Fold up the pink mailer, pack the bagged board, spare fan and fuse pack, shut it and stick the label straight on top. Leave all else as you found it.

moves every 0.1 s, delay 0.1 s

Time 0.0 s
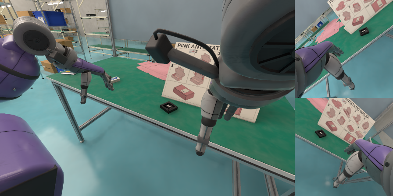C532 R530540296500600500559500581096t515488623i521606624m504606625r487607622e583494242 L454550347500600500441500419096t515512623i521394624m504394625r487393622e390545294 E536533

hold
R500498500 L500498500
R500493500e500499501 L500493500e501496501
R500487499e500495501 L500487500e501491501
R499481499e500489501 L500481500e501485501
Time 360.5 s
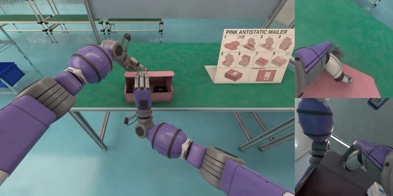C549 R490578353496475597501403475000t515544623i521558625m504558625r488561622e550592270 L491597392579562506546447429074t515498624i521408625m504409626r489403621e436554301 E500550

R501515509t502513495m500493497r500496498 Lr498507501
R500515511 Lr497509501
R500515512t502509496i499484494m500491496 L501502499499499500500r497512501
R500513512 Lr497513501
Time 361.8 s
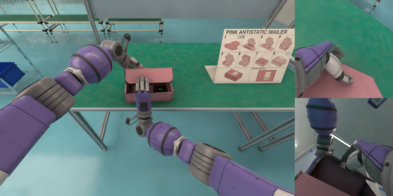C549 R490586357496474597501403474000t515542623i520557625m505558624r488558621e542590273 L491597392578562506547448429075t516498625i521408625m504409626r487407622e436554301 E500550

R500496498498500500500 Lt498498500i500503501m500501500r500505500
R501491493498499500500 Lt499491501i500506501m500503500r501502500
R501486491 Lt500489501i500507501m500504500
R501486491 Lt500493500i500504500m500502500
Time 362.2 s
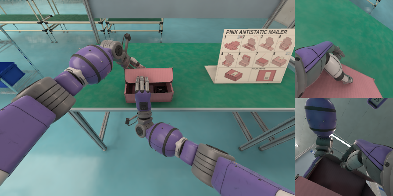C549 R490584355495475597501403475000t515543623i520556625m505557624r488558621e545591272 L491597392579562506547447429070t515496625i521411626m504410626r487408622e436554301 E500550

R501491495 Lt500507499i500495500m500497500r500501500
Li500494499r500499500
R500499500t501513494r500498499 Lr500499500
hold
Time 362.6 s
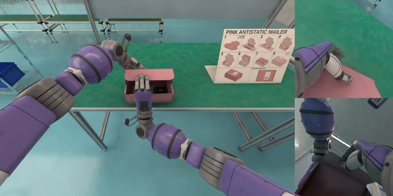C549 R490581353495476597501403476000t515544623i520556625m505557625r487558621e549591270 L491597392578562506547447429070t515495625i521410626m504409626r488409622e436554301 E500550

Rt501510496i500490496m500496498 Li500499500
Rt501503499i500497499m500499499r500499500
Rt500499500i500501500m500501500r500501500
Rt500499500i500502500m500501500r500502500
Rt500498500i500502500m500502500r500503500
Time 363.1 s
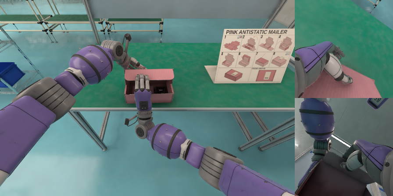C549 R490580353495476597501403476000t515543623i521558625m505558625r487558621e549591270 L491597392578562506547447429074t515498625i521409625m504409626r488408622e436554301 E500550

Rt500498500i500502500m500502500r500503500
Rt500492501i500505500m500506500r500506500
Rt500485501i500512500m500513500r500511501
Rt500483501i500516499m500514500r500511501
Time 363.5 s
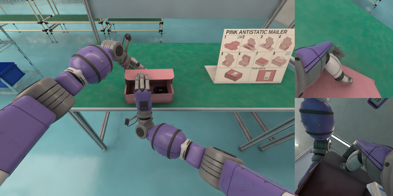C549 R490580353495476597501403476007t515539623i521562625m505562625r487563621e549591270 L491597392578562506547447429074t515498625i521409625m504409626r488408622e436554301 E500550

Ri500511499m500508500r500506500
Ri500503500m499500500
Rt500497500i500497501
Ri500496501m500498500
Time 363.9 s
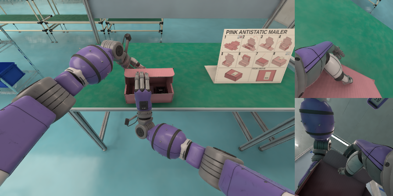C549 R490580353495476597501403476036t515523624i521576625m504574625r487573621e549591270 L491597392578562506547447429074t515498625i521409625m504409626r488408622e436554301 E500550

hold
R500500499
R500499490499501500500
R500499480497501500500
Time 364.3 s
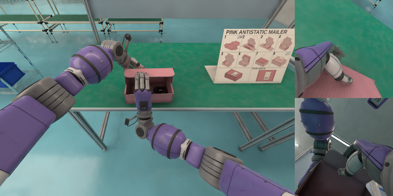C549 R490580353495476597501403476035t515522624i521572626m504572625r487573621e549591270 L491597392578562506547447429074t515498625i521409625m504409626r488408622e436554301 E500550

R501498471494501500500
R501498469491501499500
R502497473482500497500
R502497478473498496500
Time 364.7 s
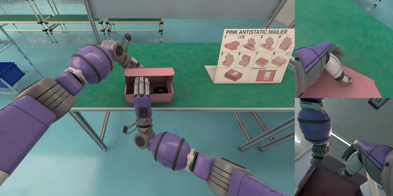C549 R490580343497484599500401484035t515522624i521572626m504572625r487573621e555595262 L491597392578562506547447429074t515498625i521409625m504409626r488408622e436554301 E500550

R503496483468496495500
R503496486467495495500e514506471
R503495489467495494500e507504481
R502496491467496494500e500501495
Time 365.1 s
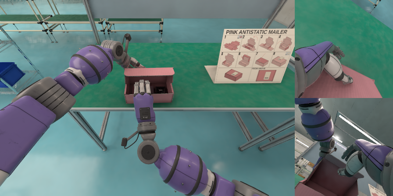C549 R492581336493527596494404527035t515522624i521572626m504572625r487573621e564599248 L491597392579562506547447429074t515498625i521409625m504409626r488408622e436554301 E500550

R501498493466496495500e495498510 Lt499500500
R500500497466495495500e491495525
R500503500466495494500
R500503502466495494500e483488541
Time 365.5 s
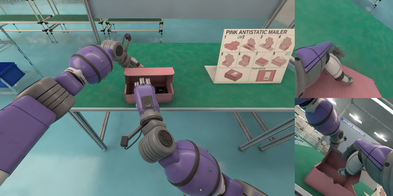C549 R492581332491569572485427567035t515522624i521572626m504572625r487573621e563598251 L491597392579562506547447429074t516498625i521409625m504409626r488408622e436554301 E500550

R500504502465495494500e488478551
R500504502466495494500e495470556
R500503502470496495500e496471547
R500502502477497496500e498475535
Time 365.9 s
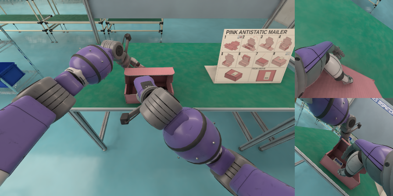C549 R493584331494595532475468591035t515522624i521572626m504572625r487573621e558590270 L491597392578562506547447429074t516498625i521409625m504409626r488408622e436554301 E500550

R500501501487498498500 L500500499t498499500
R501500500 Lt498499499
R500500499499500500500
Lt497500499
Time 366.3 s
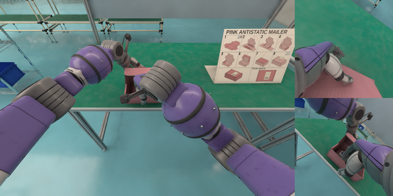C549 R493585331497599510472489595035t515522624i521572626m504572625r487573621e558584279 L491597392579562506547447429074t516497625i521409625m504409626r488408622e436554301 E500550

hold
hold
Lt497500500
R499497506499500500500e502494507 L500501500501501500500
R496493516e501484517 L501502500502503500500t497500501
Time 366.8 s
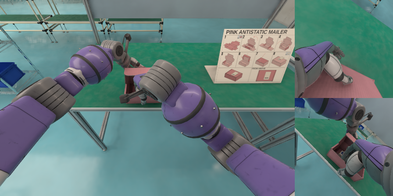C549 R493585331497599510472489595035t515522624i521572626m504572625r487573621e557584280 L491597392578562506547447429074t516497624i521409625m504409626r488408622e436554301 E500550

R495494519498501500500e500483518 L502503500503504500500
R496504512498500499500 L502504499504504500500
R497513505498500499500 L502504498504503501500t496500500
R499519502
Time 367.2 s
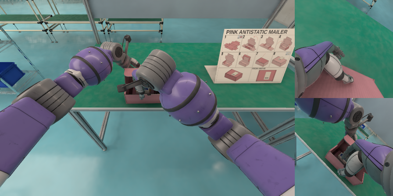C549 R491584336498600508472492596034t515522624i521572626m504570625r487573621e557579285 L492598392579561505543450425073t518497625i521409625m504409626r488408622e436555301 E500550

R500521503501500501500m500503501 L501504498501502501500t492502499
R500520505503500502500r500500501 Lt490502499
R500517507506501502500m499504501e503512486 L501504499501501501500
R500516509507502502500 L501504499t488503499
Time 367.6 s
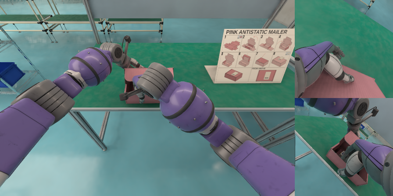C549 R491592338497599511472489595034t515522624i521572626m504570625r487572622e559582281 L492598391579561504542451424073t520496625i521409625m504409626r488408622e435555300 E500550

R499514511507503502500m499504500 L501504499502501501500t487503499
R499513513507505502500m500505500 Lt486503499
R499510511505504501500 L501505498t485503498
Rm499506500 Lt484503498
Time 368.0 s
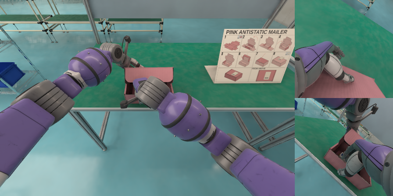C549 R490597342495598521477479595034t515522624i521572626m504570625r487572622e559586277 L492597392579561505542451423073t520496625i521409625m504409626r488408622e435556300 E500550

R501501503501501501500 Lt483504498
Lt482504498
Rm499506500 Lt481504498
R501498506503503500500 L502506497t480504497
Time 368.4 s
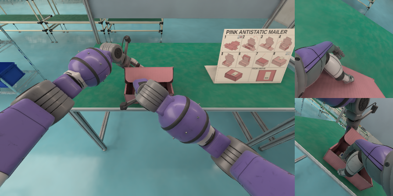C549 R490598342495597523478477595035t515522624i521572626m504571625r487572622e559587276 L492597392579561505542451424073t520496625i521409625m504409626r488408622e435556300 E500550

R500496512508507501500m499505501 L502507495500502501500t480505497
R499495517512510502500 L502507495501503501500t481504497
R498493519514512503500 L501508495503504502500
R498494518516511503500 L501510495504504502500t483502497
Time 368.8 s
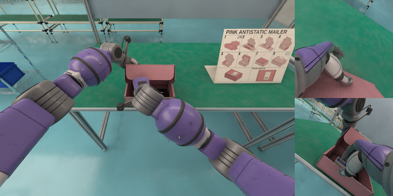C549 R489597347496594535488465593035t515522624i521572626m504571625r487572622e557588275 L493598391579561503541451423076t514499624i521409625m504408626r488408622e435556300 E500550

R498500514518510502500m500506500 L501508496505503501500
R498504509519507501500 L501506496505503501500t492501499
R498507504519503500500e503507488 L501506496505503500500t495501499
R499507500514500500500m501504501 L501507497504502500500t497501500
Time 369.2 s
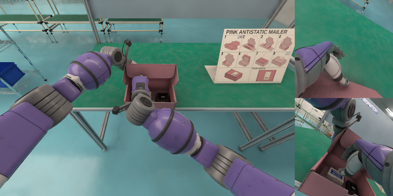C549 R489597353500582557500443582036t515522624i521572626m503573625r487572622e554591271 L493600389579562503538455419076t505499623i521409625m504408626r488408622e433558299 E500550

R500505499507500500500m501503501 Lt499500500
R500502500 Lt500501500
Rm501500500 Lt501501500
Lt503501500
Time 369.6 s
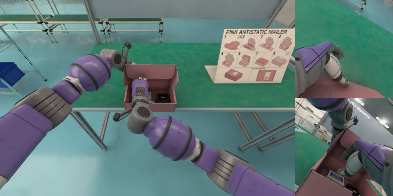C549 R489598353500576565500435576036t515522624i521572626m504575626r487572622e555592268 L493601389579561503536457418075t506498624i521409625m504408626r488408622e433559298 E500550

Rt500505500i500494500m500495500r500494500 L501500503t508496501i500505500m500505500r500505500
Rm499495500 L501500508
Ri500494500m499495500r500494499 L501498514t506495501i500505500m500505500r500505500
Rt500504500i500494500m500495500r500494499 L500498517t503496500i500505500m500505500r500505500
Ri500494500m500495500r500494500 L499497518t501496500i500505500m500505500r500505500
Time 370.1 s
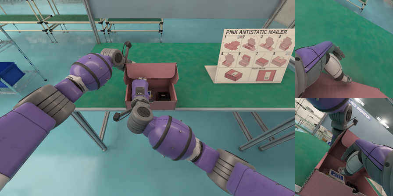C549 R489598353500576565500435576026t515526624i521566626m504569625r487566622e555592268 L493601392579561503536457417066t514495625i521413625m504413626r488413622e436558299 E500550

Rt500504500i500494500m500495500 L497496518t500497500i500505500m500505500r500505500
R500499497t500504500i500494500m500494500r500495500 L487493514502499501500t500496500i500505500m500505500r500505500
R500496491t500504500i500494500m500495500r500494500 L471489507503499501500t500496500i500505500m500505500r500505500
R499494483t500504500i500493500m500494500r500494500 L458486501503499500500t500496500i500505500m500506500r500505500
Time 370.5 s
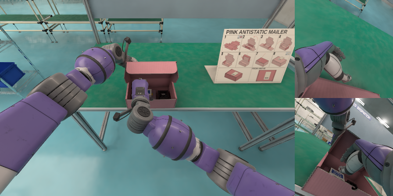C549 R489598352500576564500436576015t515530624i521559626m504562626r487560622e555592268 L491599398579561504537458417056t515490625i521420625m504419626r488419622e444552303 E500550

R499492475t500504500i500494499m500494499r500495500 L453485497503499499500t500496500i500505500m500506500r500505500
R502491465500500501500t500504500m500494500r500495500e507507485 L456485494504498499500t500496500i500505500m500506500r500505500e457503487
R507490455499500502500t500504500m500495500e511508479 L455484492505498500500t500496500i500505500m500506500r500505500
R520489459498501507500t500505500m500495500e522506477 L456482488507498500500t500495500i500505500m500506500r500505500
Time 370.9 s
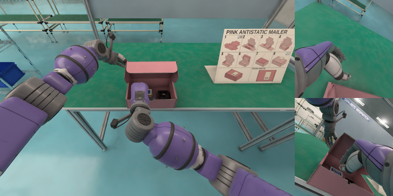C549 R489595343499577564500436577003t515535624i521551625m504555625r487553622e557594264 L474593398579561508538462416044t515485625i521426625m504427626r488426622e428554299 E500550

R540489477496502513500t500505500m500497500e538501478 L459481483510497499500t500495500i500505500m500506500r500505500
R556489494495502517500t500505500e552493480 L461481478513495499500t500495500i500505500m500506500r500505500
R560489503495502519500t500502499m500499500e557486481 L466480474515495499500t500495500i500505500m500506500r500505500
R560489506495503520500t500507498i500496499m500498499e557479480 L479481469516495499500t500495500i500505500m500506500r500505500
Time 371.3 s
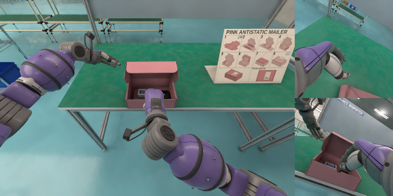C549 R502590332488578561511440579000t515540625i521552625m504551626r487551622e571595255 L456585392578559521543474413031t515480625i521432625m504434626r488432622e408556288 E500550

R560490506495503519500t501511496i499493498m500497498e557473478 L501484463517495499500t500495500i500505500m500506500r500505500
R562490506494503520500t501508498i500494499m500498499e559466475 L517488462516495499500t500494500i500505500m500506500r500505500
R562490505494503520500t500503499i500496499m501500500e556460473 L522492468513496498500t500494500i500505500m500506500r500505500
R558489511495503521500e549456476 L516494479509497498500t500494500i500505500m500506500r500505500
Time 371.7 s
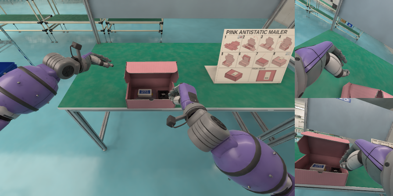C549 R526586334468577556529452583000t515542624i521551626m504549625r487551622e595584246 L453578379576552539549494413018t515474625i521439625m504442626r488438622e395561272 E500550

R551490520494503521500i499497499 Lt500494500i500505500m500506500r500505500
R539491534494503522500 L502500499t500494500i500506500m500504499r500505500
R523492548494503523500m499499500 Lt500494500i500506500r500505500
R508492556494503522500t501504499 Lt500494500i500505500r500504500
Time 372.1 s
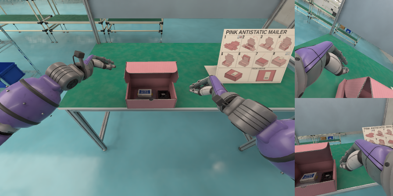C549 R546581341447568551544470585000t515541624i521551626m505550625r487551622e610568240 L457576374576547546552500414004t515466625i521445626m504449626r488445622e395566267 E500550

R502493559494503521500 Lt500494499
R501494555495502519500e482503540 Lt500494499
R501496545496502516500e485500533 Li500504499m500501500
R500497530497502511500m501500500 Lt501492497i499506497m500502499
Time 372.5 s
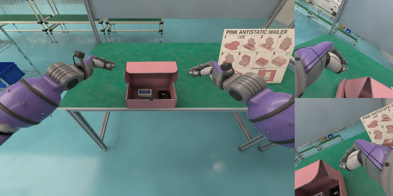C549 R549578364430553548553493584000t515541624i521551626m504549625r487551622e604570255 L457577374576547545552500414000t515460624i521449626m504450625r488449622e395566267 E500550

R498500513t501503499 Lt501493498i499505498
Lt501496499i500503499m500501500
R499501500t500504499 Li500503499
hold
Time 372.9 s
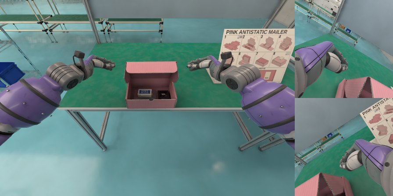C549 R549576372426547548555500584000t515541624i521551626m505549625r487551622e602570261 L457577374576547545551500414000t515458624i521449626m504451625r488449622e395566267 E500550

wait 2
Rt501503499
hold
Ri500498499
Rt500503499
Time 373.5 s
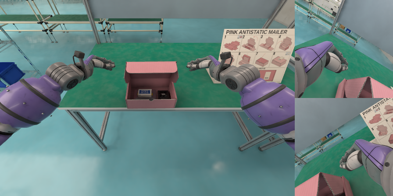C549 R549577372426547549555500584000t515541624i521551626m505550625r487551622e601570261 L457577374576547545551500414000t515459624i521449626m504451625r488449622e395566267 E500550

Rt500504499
Rt501505499i500497499
Lt500497499i500503499
Rt501504499
Rt500503499
hold
Lt501497499
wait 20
R490505494500499500500 L510503492
R481509488500498500500 L520507484500499500500
